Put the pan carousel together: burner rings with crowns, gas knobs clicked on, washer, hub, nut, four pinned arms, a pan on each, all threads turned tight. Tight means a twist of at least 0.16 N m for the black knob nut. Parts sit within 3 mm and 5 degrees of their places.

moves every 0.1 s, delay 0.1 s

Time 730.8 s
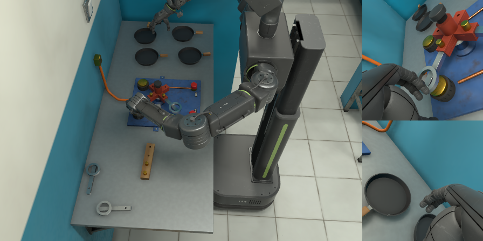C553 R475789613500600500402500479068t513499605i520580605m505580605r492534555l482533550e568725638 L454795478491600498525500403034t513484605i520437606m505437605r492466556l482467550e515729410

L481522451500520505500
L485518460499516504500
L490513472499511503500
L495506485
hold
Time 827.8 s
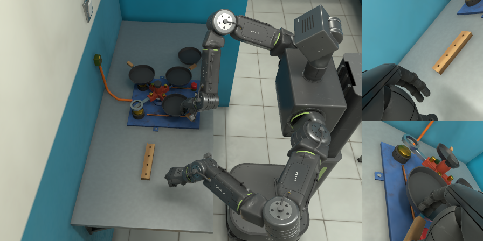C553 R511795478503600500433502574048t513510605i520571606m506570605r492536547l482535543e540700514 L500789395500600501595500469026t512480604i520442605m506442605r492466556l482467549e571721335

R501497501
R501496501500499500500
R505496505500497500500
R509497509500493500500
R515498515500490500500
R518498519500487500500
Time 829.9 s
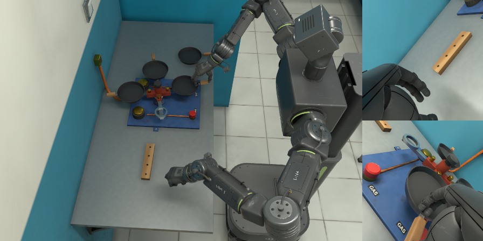C553 R527794529503600502403504478048t512510605i520570606m507570605r492536547l482535543e597722584 L500788396500600501595500469026t512480604i520442605m506442605r492466556l482467549e571721335

R485498540500477502500e512509502
R483498536501479502500e500503501
R482498533501480501500e491500499 Le499501499
R483499528501482501500e486499499
R484499524500484501500e483498499
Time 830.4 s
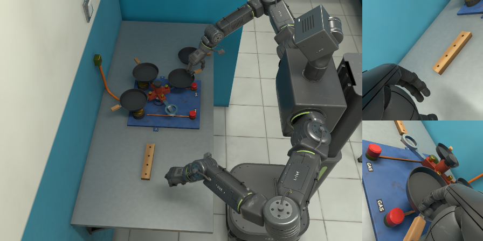C553 R520794546502600503416503446048t514510605i520570606m506570605r492536547l482535543e603726585 L500788396500600500595500469026t512480604i520442605m506442605r492466556l482467549e571721335

R486499519500486501500e483499498
R488498514500489501500e485500498
R493499508
R498499503
R504499498500502501500
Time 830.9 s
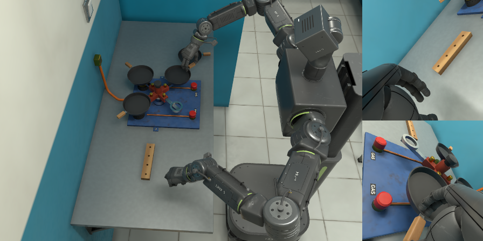C553 R513794554501600503429503430048t514510605i520570606m506570605r492536547l482535543e597726584 L500788396500600500595500469026t512480604i520442605m506442605r492466556l482467549e571722335

R507499494500504501500
R506501494
R504502496500502500500t502538488m499480494
hold
R501501499
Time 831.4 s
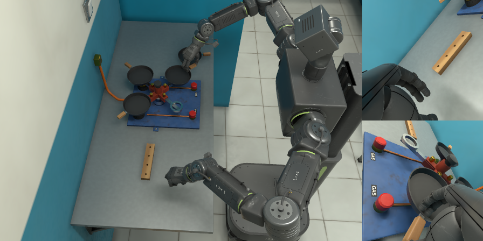C553 R515795553500600503426503432048t515509605i520571606m506570605r492536547l482535543e599726584 L500788396500600500595500469026t512480604i520442605m506442605r492466556l482467549e571722335

hold
hold
Rt501538488
Rt500530493i500485498m499485496
Rt500510499i500495500m500495499
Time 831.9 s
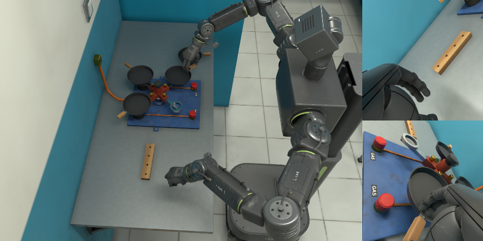C553 R515795553500600503426502433048t514509605i520570606m506570605r492536547l482535543e599726584 L500788396500600500595500469026t512480604i520442605m506442605r492466556l482467549e571722335

Rt501500500i500501500m500501500
Rt501499500i500501500m500501500
Rt500499500i500502500m500502500
Rt500499500i500502500m500502500
Rt500495499i500506500m500505500r500499501l500500501
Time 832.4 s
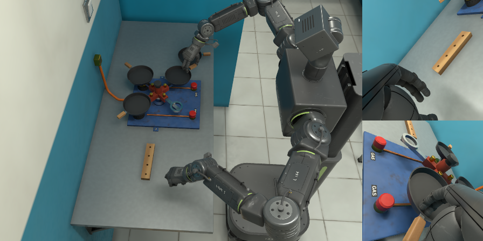C553 R515795553500600503426502433054t515506605i520573605m506572605r492536547l482535543e599726584 L500788396500600500595500469026t512480604i520442605m506442605r492466556l482467549e571722335

Rt499489499i500511500m500510500r500498503l500499503
Rt499492500i500508500m500508500r500499505
Rt498496500i500503499m500503500r500499504l501498504
R501497500i500497500
R502487503500501500500t499502500r500500502l501499503
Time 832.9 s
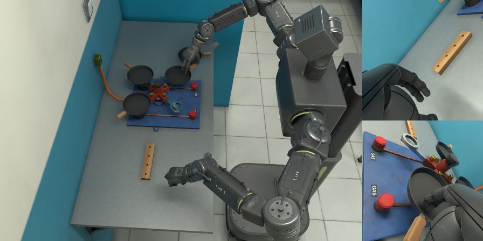C553 R515795553500600503426502433071t513498604i520582605m506580605r492534552l482533547e599726584 L500788396500600500595500469026t512480604i520442605m506442605r492466556l482467549e571722335

R504477508500503500500r500500502
R511477522500508499500
R517485536500513499500r500500502l500500501
R522499549500518498500
R524511554500520498500
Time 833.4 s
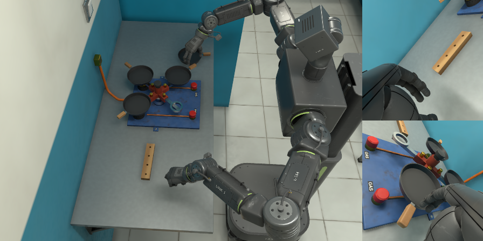C553 R519788562501600503419503441068t513499604i520580606m506580605r492534554l482533549e606728585 L500788396500600500595500469026t512480604i520442605m506442605r492466556l482467549e571722335

R525519556500521498500
R525523556501521498500
R526524556501521498500
R525524554501521498500
R522521547500518499500
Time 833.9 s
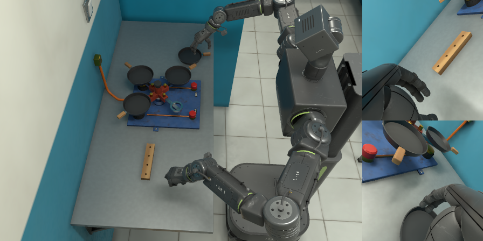C553 R530797587506600502405506470068t513499604i520580606m506580605r492534555l482533550e618732585 L500788396500600500595500469026t512480604i520442605m506442605r492466556l482467549e571722335

R517517537500514499500
R510510522501509499500
R505504510
R502500502501501500500
hold
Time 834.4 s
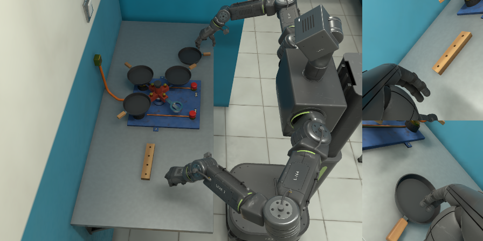C553 R535803600507600501401507486068t513499604i520580606m506580605r492534555l482533550e621732585 L500788396500600500595500469026t512480604i520442605m506442605r492466556l482467549e571722335

hold
R500507495500502500500
R500514492500504500500
R500521490500504500500
R501522492500503501500
R501520495
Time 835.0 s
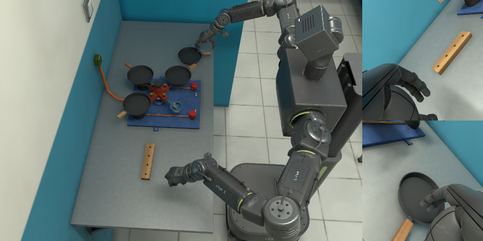C553 R535807598507600501401507490068t513499604i520580606m506580605r492534555l482533550e620732585 L500788396500600500595500469026t512480604i520442605m506442605r492466556l482467549e571722335

R501516498500501500500
R501509499
hold
hold
hold
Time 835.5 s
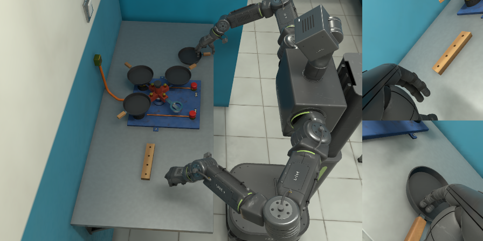C553 R535814597507600500401507491068t513499604i520580606m506580605r492534555l482533550e617732585 L500788396500600500595500469026t512480604i520442605m506442605r492466556l482467549e571722335

hold
hold
R500499499
R500499498
hold
R501499498
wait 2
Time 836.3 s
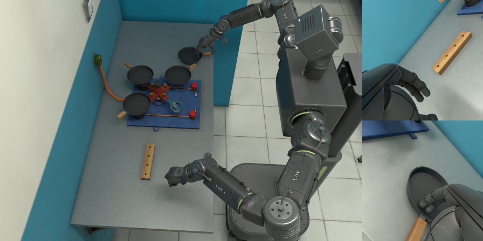C553 R535814596507600500401507491068t513499604i520580606m506580605r492534555l482533550e617732585 L500788396500600500595500469026t512480604i520442605m506442605r492466556l482467549e571722335

hold
Rt500507500i500496500m499494500
Rt500513500i500490500m499489500
Rt500514500i500489500m500488500
Rt500511500i500490500m500488500
Rt500506500i500499500m500498500
Rt501521497i499493499m500492498r500500499l500501499
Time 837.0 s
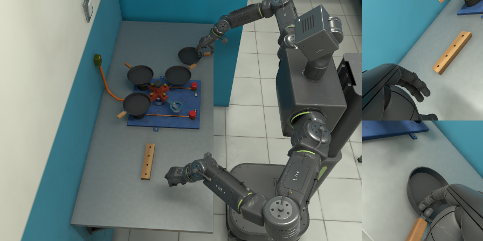C553 R535814596507600500401507491051t513507604i520571606m505570606r492534555l482533550e617732585 L500788396500600500595500469026t512480604i520442605m506442605r492466556l482467549e571722335

Rt503535492i499486499m499486496r500500497l500500498
Rt503538489i499482498m499482495l501500498
R499492498t503539488i499480497m499480494l501500498
R497479496r500500498l501500498
R489469489r500500498l500500498
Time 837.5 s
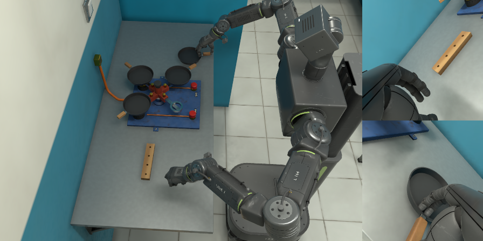C553 R534813596507600500401507491048t513510604i520572605m505571605r492534552l483533547e618732585 L500788396500600500595500469026t512480604i520442605m506442605r492466556l482467549e571722335

R478465479500501501500r500500498l500500498
R467463469500502501500
R462463463500503501500t504538488r499500498l500500498
R462462459500504500500
R465463456500505500500
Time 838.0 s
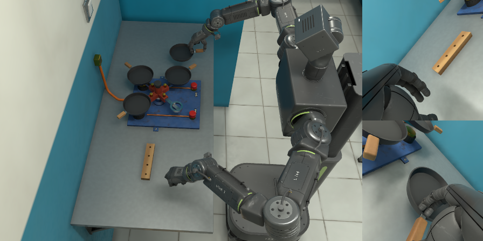C553 R522798585507600500400507494048t512510604i520572605m505571605r492534549l482533545e614730585 L500788396500600500595500469026t512480604i520442605m506442605r492466556l482467549e571722335

R467466453500506501500r500501499l500501499
R468473449500507501500
R471479444500509501500
R475483440500511501500
R480484438500513501500r500501499l500501499e458489490
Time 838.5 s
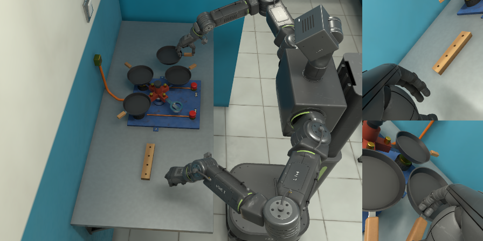C553 R508785563508600500400508505048t512510604i520572605m505571605r492535548l482534543e600727584 L500788396500600500595500469026t512480604i520442605m506442605r492466556l482467549e571722335

R487484436499515501500e457487487
R494484435499517501500
R501485435500518501500
R507486435500520501500
R512490435499521501500e452479471
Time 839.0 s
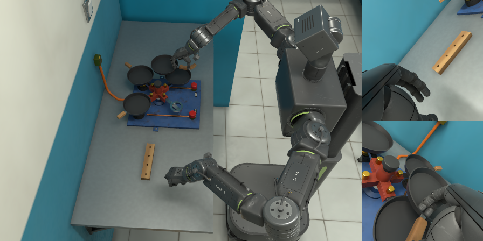C553 R503779534507600498405507529048t512510604i520572605m505571605r492535547l482535543e582722579 L500788396500600500595500469026t512480604i520442605m506442605r492466556l482467549e571722335

R518493436499521501500e450468462
R523496437499522500500e450454452
R528502440500522500500e452449441
R530510444500522500500e455453432
R530516453500520500500e463464433
